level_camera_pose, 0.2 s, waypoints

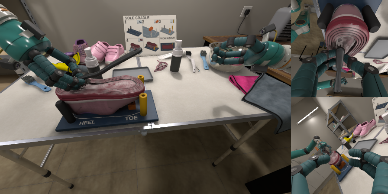R 204 111 336, -96 -4 28, 19 64 74, 37, tips 0 -28 130, 12 26 131, -12 26 131. L -176 161 250, 60 80 3, -11 5 99, 10, tips 0 14 145, 12 -12 146, -12 -13 146. Base. Head -6 41. Camera 294, 0 66 75, 100 0 0
R551528334404496528519564574037t500500500i500500500m500500500 L456540312560580503489505599010t500500500i500500500m500500500 B500500500 E500500

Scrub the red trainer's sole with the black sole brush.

L463540313557582503489504599000t500479490i500516494m500518491
